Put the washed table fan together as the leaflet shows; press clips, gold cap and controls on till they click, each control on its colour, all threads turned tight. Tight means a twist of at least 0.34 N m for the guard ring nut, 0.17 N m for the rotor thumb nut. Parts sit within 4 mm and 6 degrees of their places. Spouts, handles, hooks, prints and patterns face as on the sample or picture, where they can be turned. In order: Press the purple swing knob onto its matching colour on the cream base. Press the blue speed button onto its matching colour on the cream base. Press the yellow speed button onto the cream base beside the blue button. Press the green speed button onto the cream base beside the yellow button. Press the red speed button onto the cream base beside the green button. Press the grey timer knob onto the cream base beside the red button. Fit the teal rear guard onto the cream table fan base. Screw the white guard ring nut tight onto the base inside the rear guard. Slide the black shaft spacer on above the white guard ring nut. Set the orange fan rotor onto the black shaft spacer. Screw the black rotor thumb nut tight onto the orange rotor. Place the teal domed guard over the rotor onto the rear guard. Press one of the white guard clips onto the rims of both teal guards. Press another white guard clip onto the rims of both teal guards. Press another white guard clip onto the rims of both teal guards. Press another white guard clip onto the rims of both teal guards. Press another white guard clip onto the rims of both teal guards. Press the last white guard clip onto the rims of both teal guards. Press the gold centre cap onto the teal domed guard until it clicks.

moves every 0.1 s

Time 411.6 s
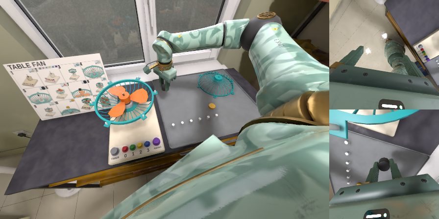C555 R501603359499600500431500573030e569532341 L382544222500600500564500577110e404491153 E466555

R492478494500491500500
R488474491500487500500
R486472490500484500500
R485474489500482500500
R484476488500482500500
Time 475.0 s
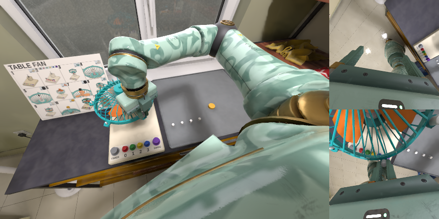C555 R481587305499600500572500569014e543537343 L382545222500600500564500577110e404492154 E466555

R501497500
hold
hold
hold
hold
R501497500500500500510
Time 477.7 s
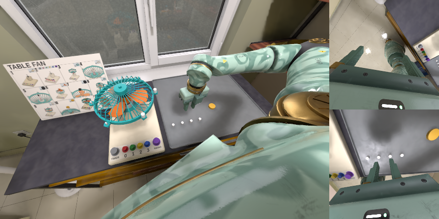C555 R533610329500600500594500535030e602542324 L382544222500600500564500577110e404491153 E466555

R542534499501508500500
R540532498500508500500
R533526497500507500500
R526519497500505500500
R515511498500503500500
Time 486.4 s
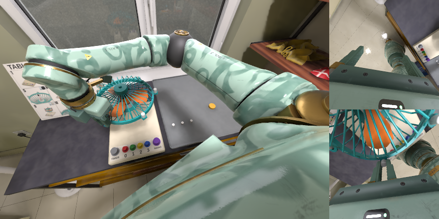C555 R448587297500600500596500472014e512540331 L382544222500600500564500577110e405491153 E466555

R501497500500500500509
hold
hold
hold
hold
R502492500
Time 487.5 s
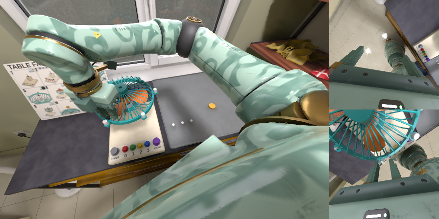C555 R458577300500600500598500482029e520533336 L382544222500600500564500577110e404491153 E466555

R551498516500486500500
R552500517500486500500
R553500517500486499500
R552501517500486499500
R551505516500486499500
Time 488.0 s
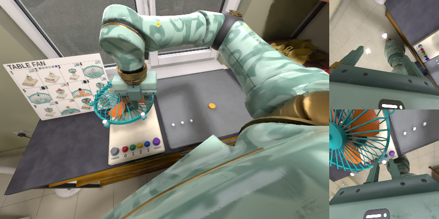C555 R484577309499600500600501507029e548532343 L382544222500600500564500577110e404491153 E466555

R549512516500486499500
R545522514500486499500
R541530513500485499500
R538536512500486499500
R536538511501486500500
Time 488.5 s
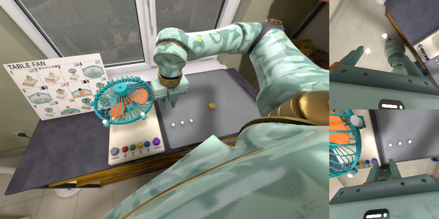C555 R507589316500600500595500532029e575537339 L382544222500600500564500577110e404491153 E466555

R535539511501486500500
R535539511500486500500
R535539511500487500500
R536539511501487500500
R535538511501487500500
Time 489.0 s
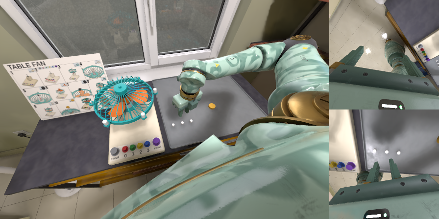C555 R525610322500600500584501554029e596542329 L382544222500600500564500577110e404491153 E466555

R533536511500487500500
R528530509500489499500
R521523506501492499500
R512513504501495500500
R506506502
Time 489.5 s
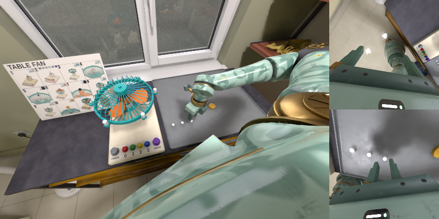C555 R538624326500600500573500568029e605544321 L382544222500600500564500577110e404491153 E466555

hold
hold
hold
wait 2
R500504500
R499509499
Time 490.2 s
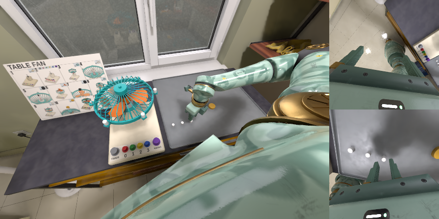C555 R538626326500600500573500568029e605544321 L382544222500600500564500577110e404491153 E466555

R499514499
R499517499
R500518499
R500516499
R500511500
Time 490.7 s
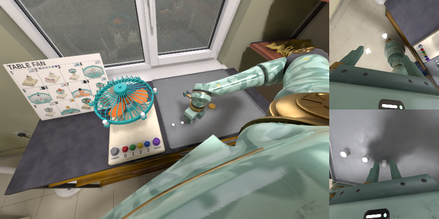C555 R538634326500600500573500568029e602547323 L382544222500600500564500577110e404491153 E466555

R500506500
hold
hold
hold
R500500500500500500471
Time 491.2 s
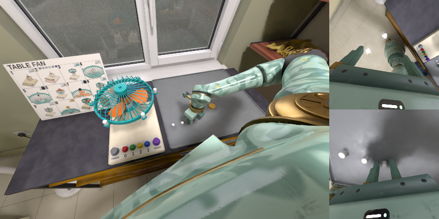C555 R538635326500600500573500568024e602548323 L382544222500600500564500577110e404491153 E466555

hold
hold
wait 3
R499492500500499500500
R497483500500498500500
R490471499500496500500
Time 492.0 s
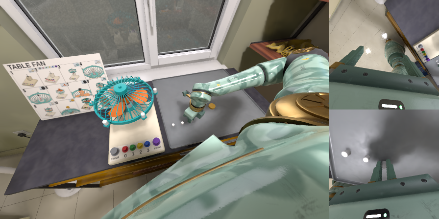C555 R537632326500600500572500569014e602547323 L382544222500600500564500577110e404491153 E466555

R482462499500494500500
R473457499500491500500
R468456499500490500500e478490518
R466456499499489500500
R466456499499488500500
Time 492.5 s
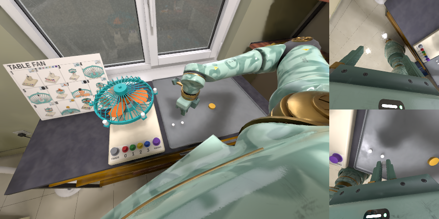C555 R524611326500600500561500579014e595542330 L382544222500600500564500577110e404491153 E466555

R465457498500488500500
R465457498500489500500
R465457499500489500500
R465457499500488500500
R464458498500488500500
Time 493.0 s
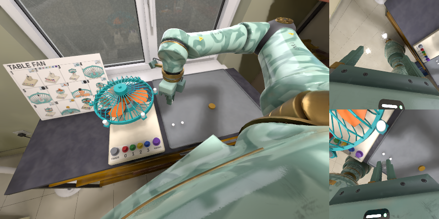C555 R505588325500600500542500591014e576534339 L382544222500600500564500577110e404491153 E466555

R462461498500489500500
R458466499500489500500
R454471498500488500500
R452477498500488501500
R450480498500489501500
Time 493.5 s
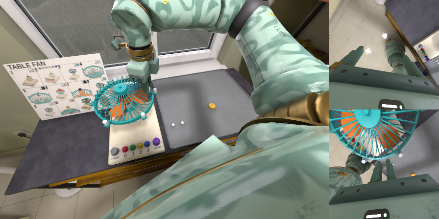C555 R483571324501600500522500597014e553523342 L382544222500600500564500577110e404491153 E466555

R449483498500489501500
R447486498500489501500
R446492498501488501500
R446498498501488501500
R446506499501489501500
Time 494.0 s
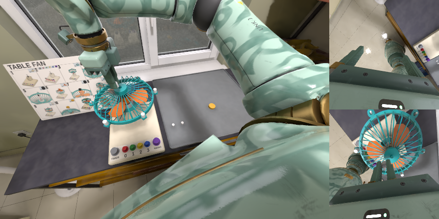C555 R456565323501600500502500600014e526517336 L382544222500600500564500577110e404491153 E466555

R447512499500489501500
R449517499500488501500
R452521499501489501500
R459522499501490501500
R470520499501492501500
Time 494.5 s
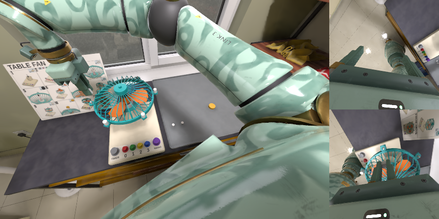C555 R430573322501600499482501598014e502521323 L382544222500600500564500577110e404491153 E466555

R483514501501495501500
R493508502
R498504501500499501500
hold
hold
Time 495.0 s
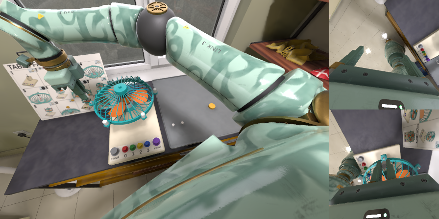C555 R425578322500600500477500597014e497524320 L382544222500600500564500577110e404491153 E466555

hold
hold
R501503500
R500508500
R500513499
R500516499
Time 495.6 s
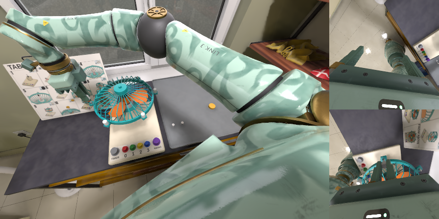C555 R425582322500600500477500597014e497526320 L382544222500600500564500577110e404491153 E466555

R500515499
R500512499
R500511499
R501511500
R501511500
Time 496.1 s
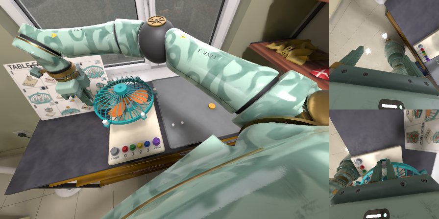C555 R425587322499600500477500597014e497530321 L381544222500600500564500577110e404491154 E466555

R500515500
R500517500
R500518500
R500519500
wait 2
R500508500
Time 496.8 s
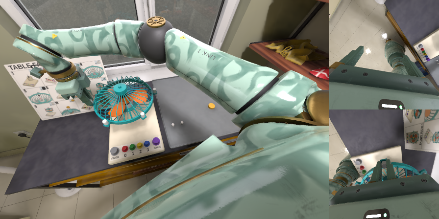C555 R424587323499600501477499597014e496530321 L381545222500600500564500577110e403492154 E466555

R500498500
R500496500
hold
hold
hold
hold
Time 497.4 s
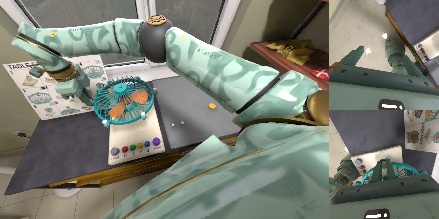C555 R425586322500600500477500597014e497529320 L382544222500600500564500577110e404491153 E466555

R500496500500500500510
hold
hold
R501500499
hold
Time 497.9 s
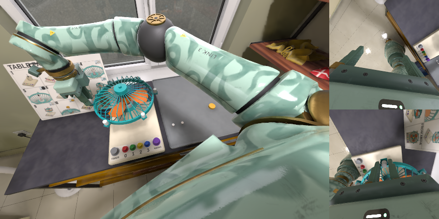C555 R425586322500600500477500597024e497529320 L382544222500600500564500577110e404491153 E466555

hold
hold
R502493500
R505484500500501500500
R514474500500502500500
R525468500500504500506
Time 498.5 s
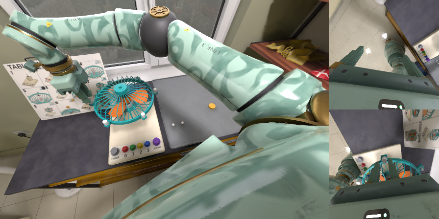C555 R427580322500600500478500598024e500525322 L382544222500600500564500577110e404491153 E466555

R537469501500505500500
R547474501500506500500
R553481501500507500500e549491527
R555487501499507499500e550497524
R556494501499506499500
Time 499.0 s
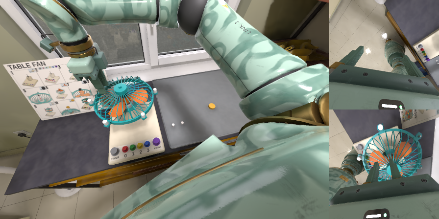C555 R450568322499600500489499599030e522518335 L382545222500600500564500577110e404492153 E466555

R557499500499506499500
R557504500500506499500
R556509501500507499500
R555515501499507499500
R553520500499506499500
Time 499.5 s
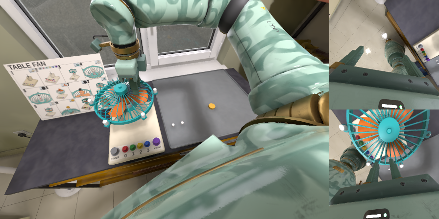C555 R479571323499600500500500600030e549521341 L382545222500600500564500577110e404492153 E466555

R551524500500506499500
R549529500500506499500
R546534500500507499500
R542538500499507499500
R539540500499506499500
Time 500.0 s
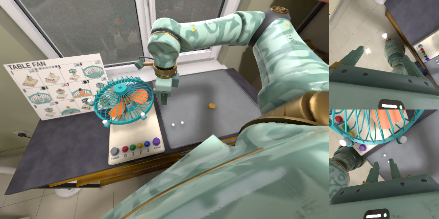C555 R503587323499600500512500599030e574531340 L381545222500600500564500577110e404492153 E466555

R537541500500506499500
R535543500500506500500
R533545500500506500500
R527547500500506500500
R521547500500506500500
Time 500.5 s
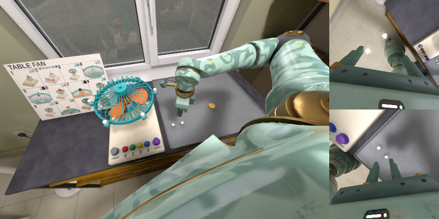C555 R520610323500600500522500597030e591541332 L381545222500600500564500577110e404492153 E466555

R514542500500505500500
R510532500501504500500
R505519499
R503509500500501500500
hold
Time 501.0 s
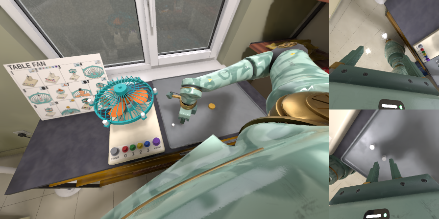C555 R525625323500600500528500596030e593547330 L382545222500600500564500577110e404492153 E466555

R500500500
hold
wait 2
R500503499
R500508499
R500514499
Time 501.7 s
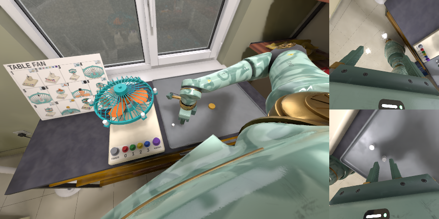C555 R525626323500600500528500596030e593547330 L381545222500600500564500577110e404492153 E466555

R500518499
R499518500
R500516499
R500511500
R501506500
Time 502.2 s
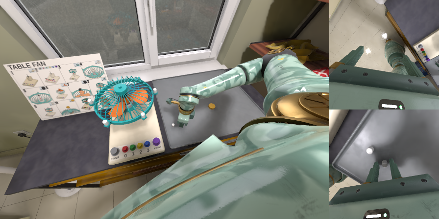C555 R525635323500600500528500596030e591551331 L382545222500600500564500577110e404492153 E466555

R500502500
hold
hold
hold
R500500500500500500471
hold
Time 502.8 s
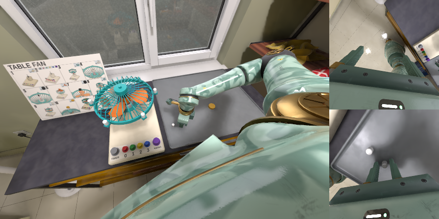C555 R525636323500600500528500596018e590552331 L382545222500600500564500577110e404492153 E466555

hold
hold
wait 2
R500492500
R499482500500501500500
R497468501500503500500
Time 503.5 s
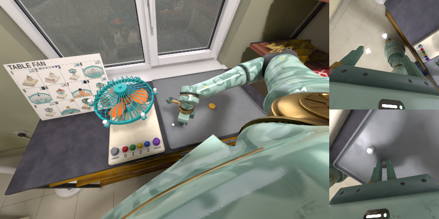C555 R525632323500600500529500596014e591550331 L382545222500600500564500577110e404492153 E466555

R495457502500504500500e502481502
R491449503500505500500
R488448504500505499500
R482449506500506499500
R477452508500506500500
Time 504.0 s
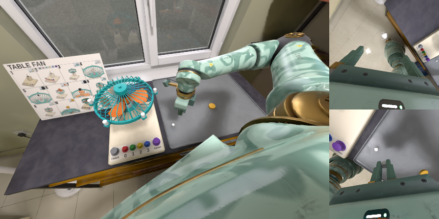C555 R519607325500600500537500593014e590540333 L382544222500600500564500577110e404491153 E466555

R471455510500506500500
R467457511499506500500
R464458512499507500500
R464460513500507500500
R462463513501506500500
